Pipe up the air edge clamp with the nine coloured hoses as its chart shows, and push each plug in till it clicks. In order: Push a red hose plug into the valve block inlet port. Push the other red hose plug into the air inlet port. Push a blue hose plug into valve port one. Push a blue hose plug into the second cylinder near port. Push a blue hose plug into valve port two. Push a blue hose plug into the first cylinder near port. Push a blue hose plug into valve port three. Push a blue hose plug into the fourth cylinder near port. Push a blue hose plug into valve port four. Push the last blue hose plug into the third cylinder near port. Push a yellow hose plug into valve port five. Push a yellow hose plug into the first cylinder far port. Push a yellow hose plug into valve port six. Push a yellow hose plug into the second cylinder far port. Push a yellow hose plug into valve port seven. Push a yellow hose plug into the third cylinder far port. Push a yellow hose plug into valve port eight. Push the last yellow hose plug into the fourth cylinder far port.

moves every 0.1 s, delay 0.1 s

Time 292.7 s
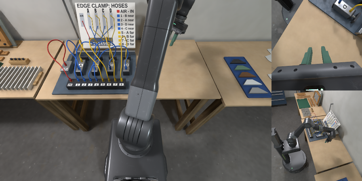C555 R549618417477595480435500576026e520529352 E500555

hold
hold
hold
hold
hold
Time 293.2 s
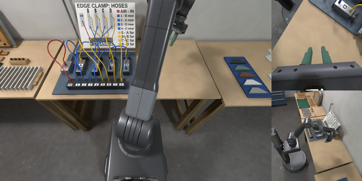C555 R549618417477595480435500576026e520529352 E500555

hold
hold
hold
hold
hold
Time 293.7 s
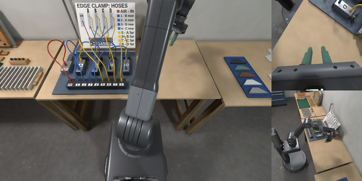C555 R549618417477595480435500576026e520529352 E500555

done
